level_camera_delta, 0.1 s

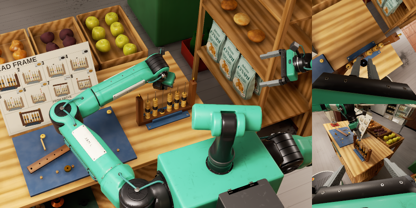R 426 1229 1244, -84 50 22, 11 -25 96, 110. L 54 1375 1296, 13 91 39, 95 0 -31, 19. Base. Camera 1588, 2 75 66, 100 -2 0

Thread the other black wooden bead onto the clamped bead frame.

R500500500 L501501504500500500497 B500500500
